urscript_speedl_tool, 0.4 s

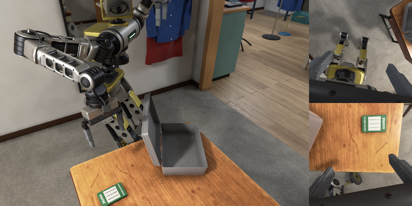R -164 530 571, 12 98 -14, -73 -1 -68, 110. L 32 271 1060, 0 100 0, -27 0 -96, 110. Camera 1465, 0 57 82, 100 0 0

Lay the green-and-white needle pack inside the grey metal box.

speedl(in_tool([0.051, 0.109, 0.158, -0.05, 0.16, 0.41]), a=5) # right
rq_move(0) # right
speedl(in_tool([0.000, 0.000, 0.000, 0.00, 0.00, 0.00]), a=5) # left
rq_move(0) # left
